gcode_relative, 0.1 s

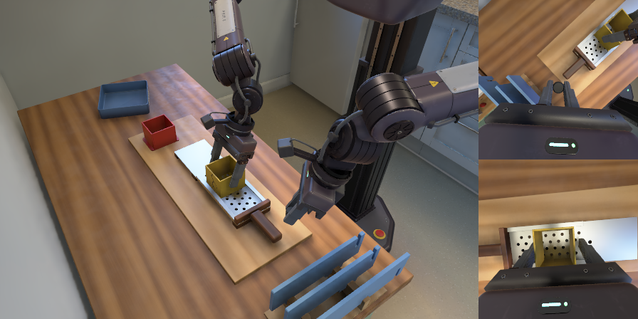R 537 9 70, 34 -1 -94, -3 -100 0, 82. L 550 261 165, 24 -29 -93, -76 -64 0, 21. Base. Camera 902 566 718, -44 -59 -67, -80 60 0

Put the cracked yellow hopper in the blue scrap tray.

T1 G91 G1 X-0.5 Y-19.1 Z0.6 A0.0 B0.0 C0.0 S81.6
T2 G91 G1 X0.0 Y0.0 Z0.0 A0.0 B0.0 C0.0 S0.4
